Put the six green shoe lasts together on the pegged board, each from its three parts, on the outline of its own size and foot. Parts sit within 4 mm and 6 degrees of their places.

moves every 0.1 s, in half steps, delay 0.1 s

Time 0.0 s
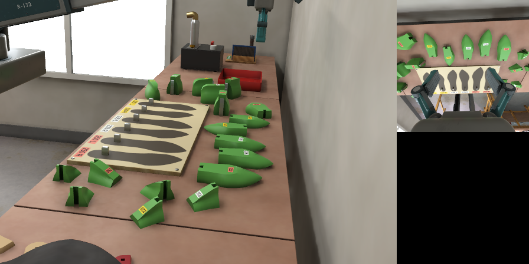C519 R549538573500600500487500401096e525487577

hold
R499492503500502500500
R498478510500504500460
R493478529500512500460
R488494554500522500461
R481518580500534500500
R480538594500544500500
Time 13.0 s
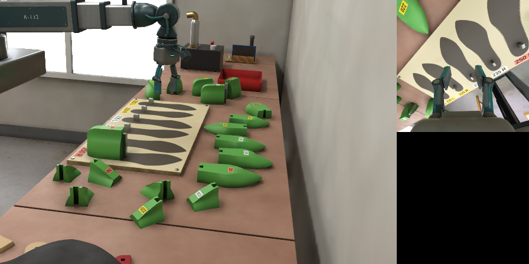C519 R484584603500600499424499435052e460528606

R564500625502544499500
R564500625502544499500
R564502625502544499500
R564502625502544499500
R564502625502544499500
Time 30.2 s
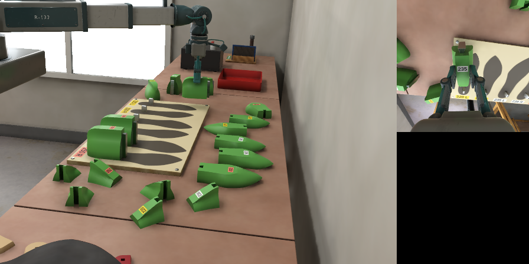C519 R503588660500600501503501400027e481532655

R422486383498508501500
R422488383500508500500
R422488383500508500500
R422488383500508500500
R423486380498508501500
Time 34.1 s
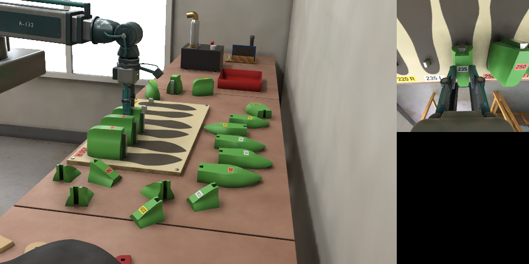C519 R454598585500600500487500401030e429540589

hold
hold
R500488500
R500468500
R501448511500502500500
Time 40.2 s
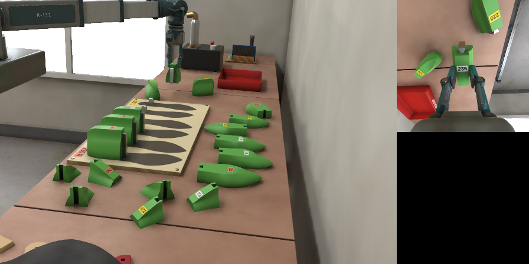C519 R480585715500600500401500511027e461530702

R473466376500452500500
R472480379498450501500
R474488383498450501500
R474494387499448498500
R475498389500450500500
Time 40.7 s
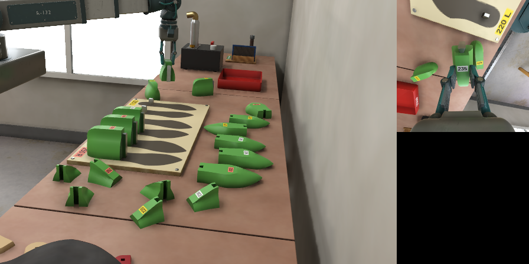C519 R475579690500600500403500476027e454524679

R476500391500450500500
R476500391498450501500
R477500392497450499500
R477500392499450498500
R475500393500448500500
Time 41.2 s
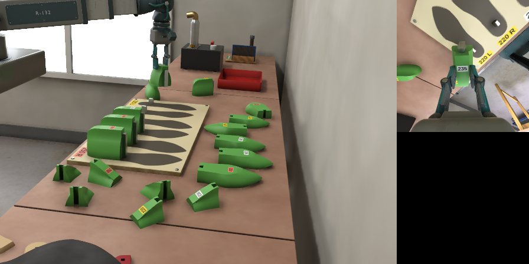C519 R470579667500600500418500443027e448524659

R475502393500448500500
R476502391498448501500
R475502389500450500500
R476502386500450500500
R474504383500450500500
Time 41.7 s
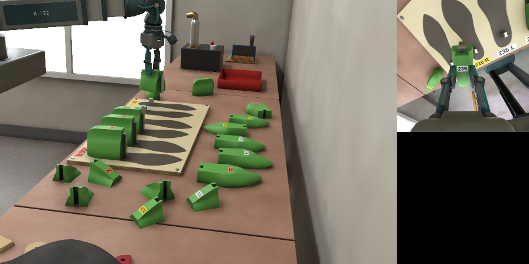C519 R465580645500600501444500417027e441525639

R472508379497450499500
R473512376497450499500
R473520381497454499500
R476526391500460500500
R481532417500470500500
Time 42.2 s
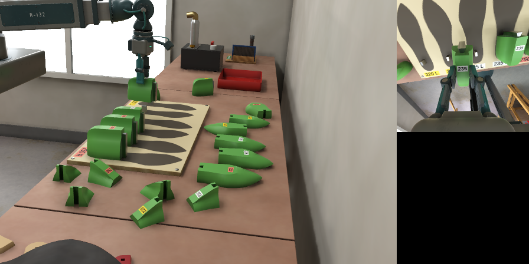C519 R459583620500600500476500403027e435527618

R487532446500480500500
R495528473
R497522490
R501514497
hold
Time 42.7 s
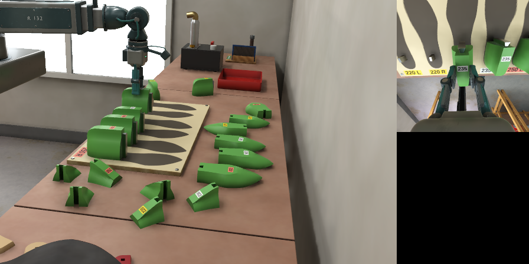C519 R457589610500600500487500401027e432532609

R500502500
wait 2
R499506503
R499512503
R499516503
R500516500
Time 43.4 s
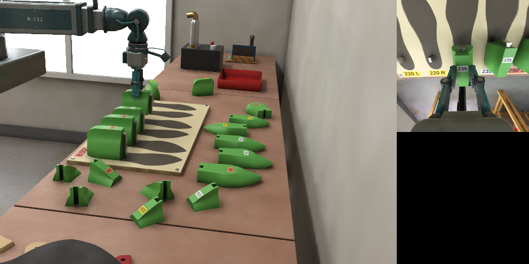C519 R457591611500600500487500401027e432535609

R500516500
R500516500
R500520500
R500524500
R500524500
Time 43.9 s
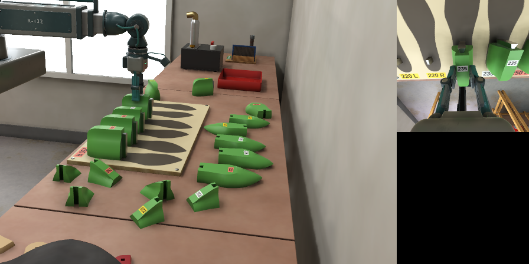C519 R457594611500600500487500401027e432537609

R500522500
hold
hold
hold
R500506500498500501521
hold
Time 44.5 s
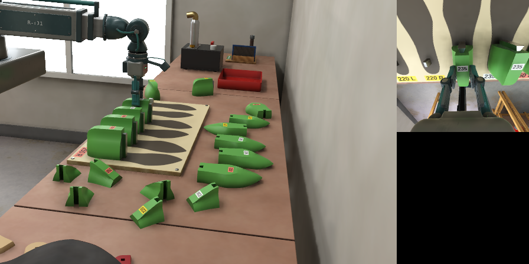C519 R457598611500600500487500401027e432540609

hold
hold
hold
hold
R500496500
R500482500
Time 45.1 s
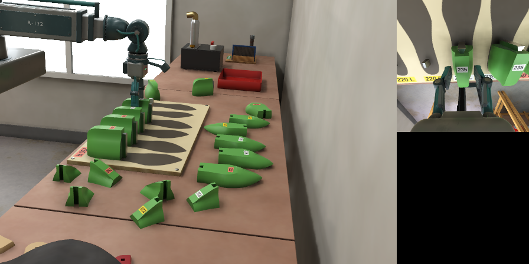C519 R457599611500600500487500401048e432540610

R501462502
R506446511500498500500
R512440527500496500500
R527448556500492500500
R542460584500488500500
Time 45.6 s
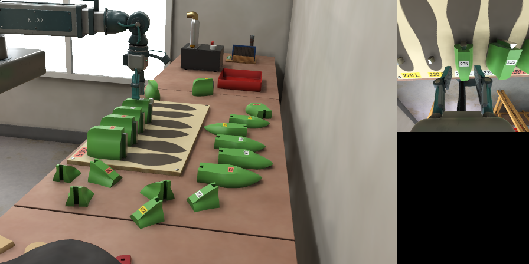C519 R458591612500600500488500401048e433534611

R555474607500484500500
R560484617502482499500
R562492621502482499500
R562498621502480499500
R563500623500480500500
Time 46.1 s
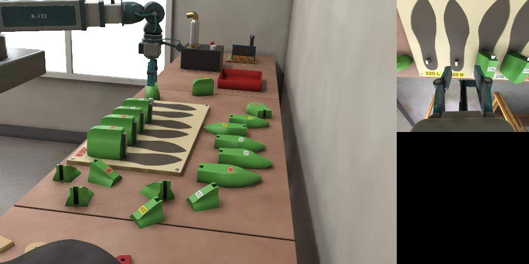C519 R469585635500600500500500400048e446529632

R561502624500478500500
R561504624500478500500
R560504622503478501500
R562504621503478501500
R562502621502478499500
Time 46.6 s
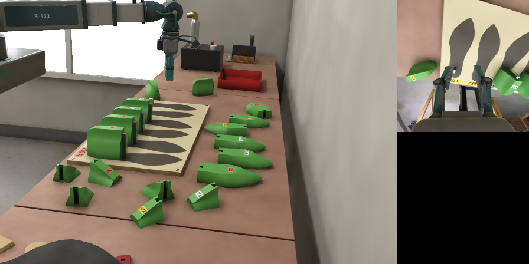C519 R482586661500600499515499401048e460530654

R561502624500478500500
R561502624500478500500
R562504621500478500500
R562506621502480499500
R560508622502480499500
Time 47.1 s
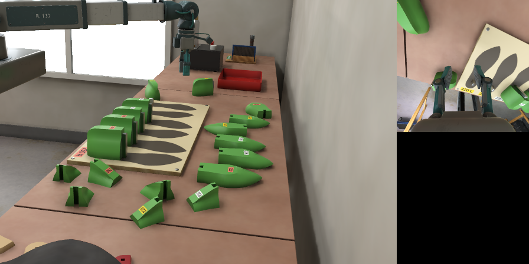C519 R494586684500600499529499404048e472530673

R560510622502480499500
R559516620500480500500
R558520614500482500500
R550526598500486500500
R540528579502490499500
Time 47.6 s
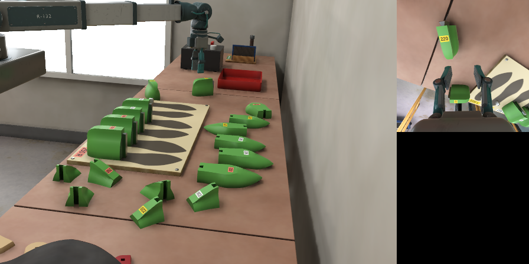C519 R507589709500600499543499410048e485532696

R525530552
R516528530502496499500
R507520512
R502512504
hold
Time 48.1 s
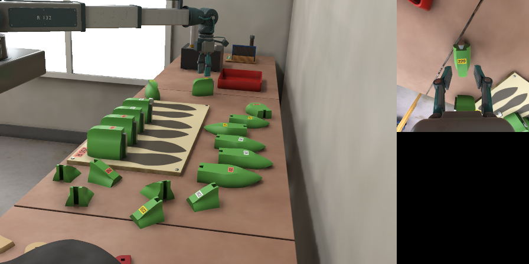C519 R512595720500600500547500412048e491537707

hold
hold
R501516502
R501532502
R501542502
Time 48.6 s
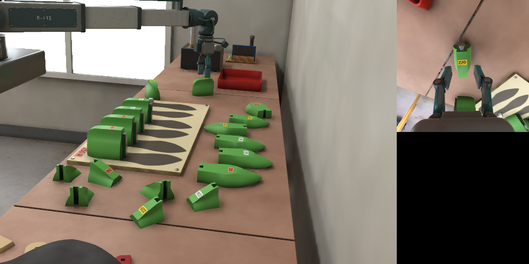C519 R512596720500600500547500412048e491538707

R501536502
R500522500
hold
R500504500
R500500500500500500460
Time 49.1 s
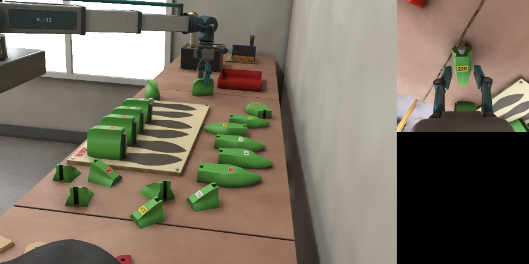C519 R512602720500600500547500412048e491544707

R500500500500500500460
R500500500500500500460
R500500500500500500460
R500500500500500500463
hold
R500498500
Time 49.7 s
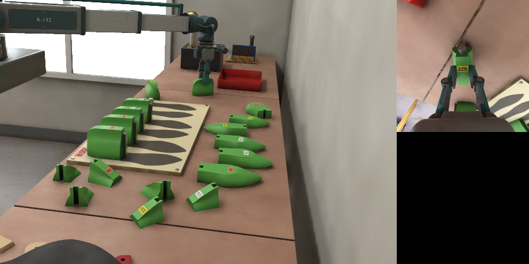C519 R512602720500600500547500412025e491544707

R499482498
R494464492
R478450467500506500500
R461446439500510500500
R446452411500516500500
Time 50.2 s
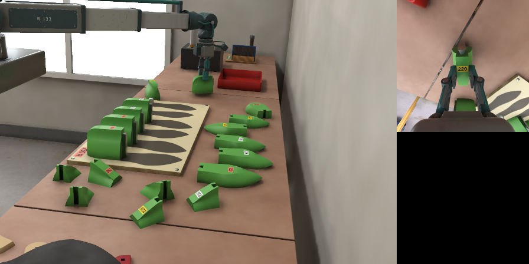C519 R511597719500600500547500412025e490540705

R436458396500520500500
R429468388500524500500
R428474386500524500500
R427478385500526500500
R427482385498526501500
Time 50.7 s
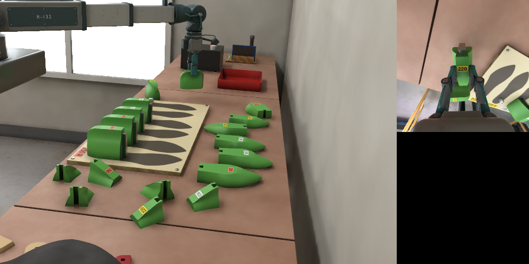C519 R499589698501600500534500406025e477533686

R427484385498528501500
R427486385498528501500
R427486385500528500500
R426486386500526500500
R427486385500526500500
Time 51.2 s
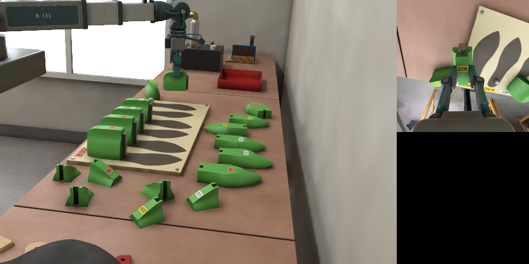C519 R482586672500600500513500401025e457530659

R427488385500526500500
R427492385498526501500
R428498386498524501500
R433506395498522501500
R442512408500518500500
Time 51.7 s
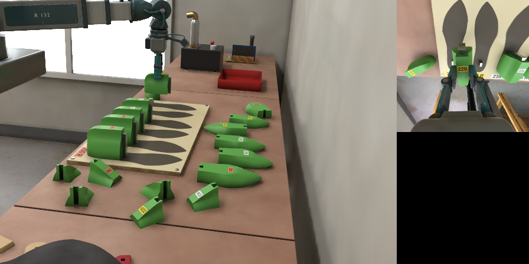C519 R467584648500600500494500400025e441529638

R457522432500512500500
R472526456
R487526480
R495520491500502500500
R499514498
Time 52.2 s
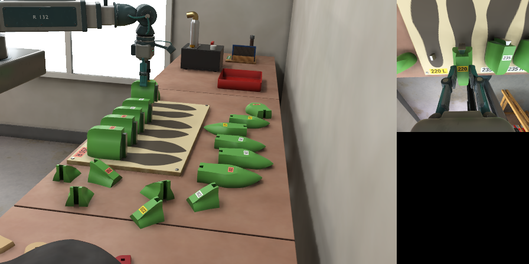C519 R460588637500600500488500401025e435532630

hold
hold
R500500500
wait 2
R500506500
R499512503
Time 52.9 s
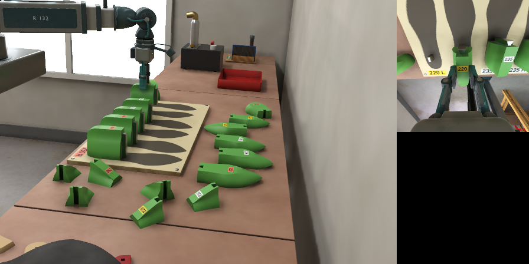C519 R459591636500600500487500401025e435534630

R499518503
R499520503
R500524500
R500526500
R500528500
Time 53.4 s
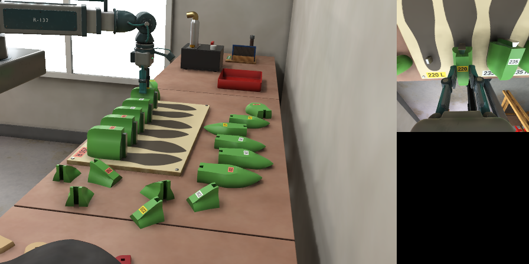C519 R459595637500600500487500401025e435537630

R500526500
R500518500
hold
hold
R500502500500500500520
hold
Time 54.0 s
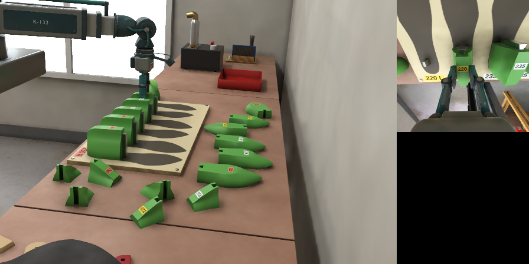C519 R459599637500600500487500401025e435541630

hold
R500502500
hold
hold
R500496500
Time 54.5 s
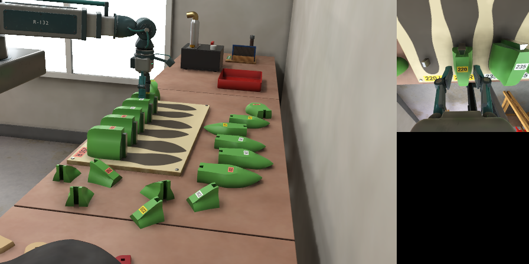C519 R459599637500600500487500401046e435541630

R500478500
R501460502500498500503
R501446511500490500500
R501444522498482501500
R501454536498470501500
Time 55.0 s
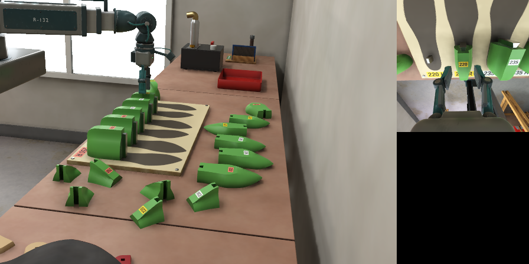C519 R459593637500600500490500401049e435537631

R501468545500460500500
R501480549500454500500
R502488551500450500500
R501492549500450500500
R500494547500450500500
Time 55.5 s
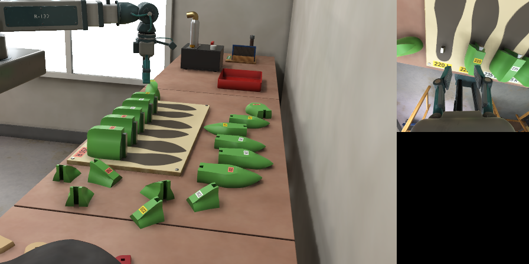C519 R460587648500600499523499403048e436531640

R501496545500452500500
R501498545501452502500
R503498544501452502500
R501498545501450502500
R502500542500450500500
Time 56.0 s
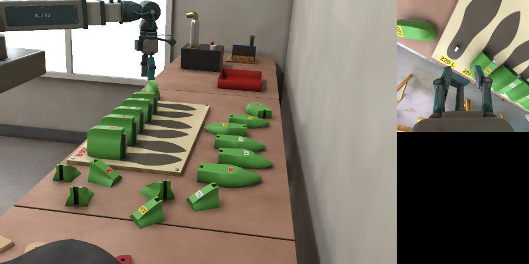C519 R460586657500600500555500417049e437530648

R500500543502450499500
R502502542502452499500
R502500542500452500500
R502502542500452500500
R502502542500452500500
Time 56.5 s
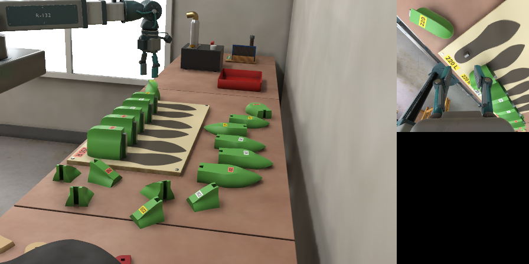C519 R460586666500600500581500441048e438530655

R500502543500450500500
R500502543500450500500
R502504542500450500500
R502504542500452500500
R501506545500452500500
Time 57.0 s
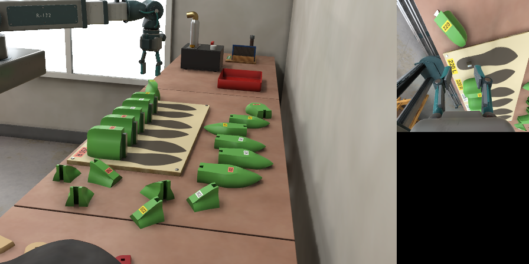C519 R461587675500600500596500473048e439531663

R501506545500452500500
R502508546500450500500
R502508546502450499500
R501512549502452499500
R499516550501454502500
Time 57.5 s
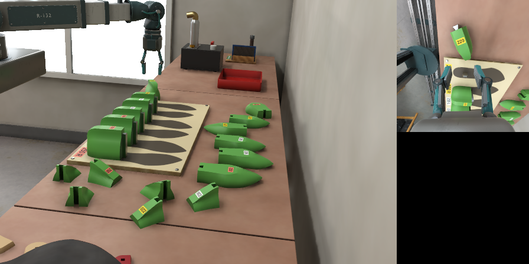C519 R461588683500600500600500505048e440532670

R500520547501458502500
R503524539500464500500
R502526529500476500500
R500526518500484500500
R500520509
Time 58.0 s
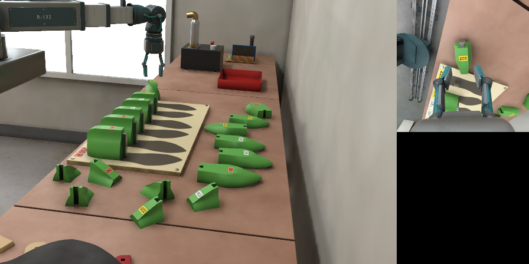C519 R461593692500600500595500531049e441535677

R500512504
hold
hold
hold
R501516502
R500532504500498500500
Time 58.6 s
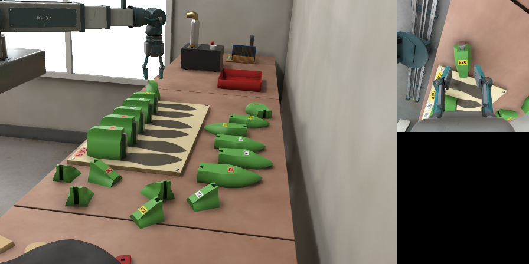C519 R461595693500600500594500533049e441538679

R500542504
R499538503
hold
R500510500
hold
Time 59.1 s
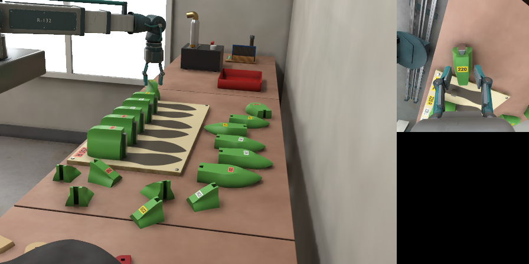C519 R461602693500600500594500534049e441543679

R500502500500500500460
R500500500500500500460
R500500500500500500460
R500500500500500500460
R500500500500500500462
hold
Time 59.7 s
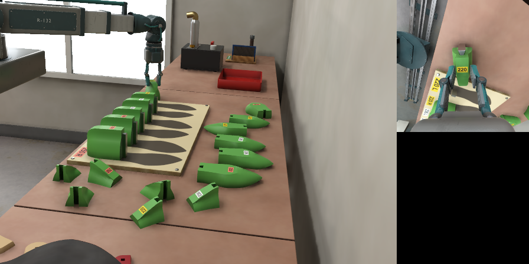C519 R461602693500600500594500534026e441543679

hold
hold
R500498500
R499480498500502500500
R500462496500508500500
R500450487500520500500
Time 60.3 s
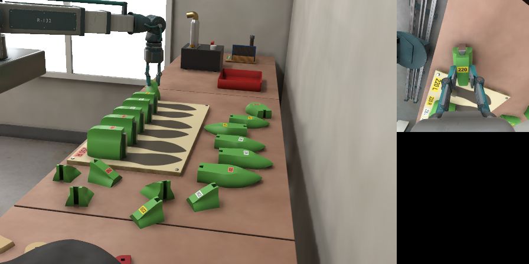C519 R461601693500600500594500534025e441541679

R502450478500532500500
R501460472500542500500
R503468471500548500500
R501476472500550500500
R501482472500550500500
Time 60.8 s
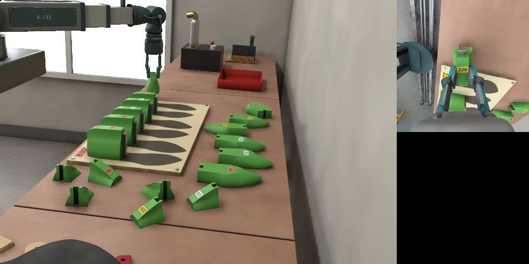C519 R461592689500600500599500513025e441535675

R502484474500550500500
R502484474500550500500
R500486475500550500500
R500488475500550500500
R500488475500548500500
